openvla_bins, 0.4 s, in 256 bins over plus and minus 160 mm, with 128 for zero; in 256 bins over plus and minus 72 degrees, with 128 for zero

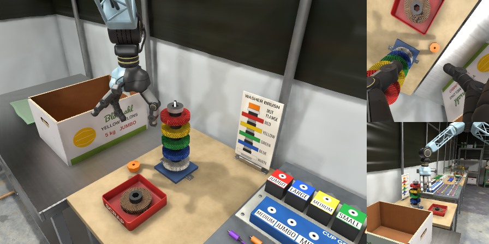R -158 -15 842, -1 86 51, -96 -15 24, 83, tips 0 -64 176, 30 124 157, 0 42 178, -30 125 157. Camera 664, 0 -86 -51

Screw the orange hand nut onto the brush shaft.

107 183 173 128 84 101 107 128 138 128 128 128 128 128 126 128 128 128 128
